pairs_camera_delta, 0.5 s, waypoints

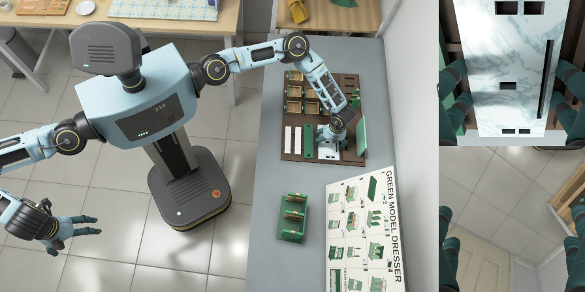R -423 264 932, 7 41 91, 88 -45 13, 112, tips 19 -66 131, 19 66 131, -19 66 131, -19 -66 131. L 455 -16 1332, 7 41 91, 99 8 -11, 79, tips 19 47 131, 19 -48 131, -19 -48 131, -19 47 131. Base. Camera 1261, -7 -41 -91

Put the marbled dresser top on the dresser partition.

R: position x=+0 y=+0 z=+0 | L: position x=-11 y=-8 z=-41 grip=-17 thumb thumb_x=+0 thumb_y=-19 thumb_z=-1 index index_x=+0 index_y=+27 index_z=-2 middle middle_x=+0 middle_y=+30 middle_z=-2 ring ring_x=+0 ring_y=-27 ring_z=-2 | base forward=+0 left=+0 turn_left=+0.0
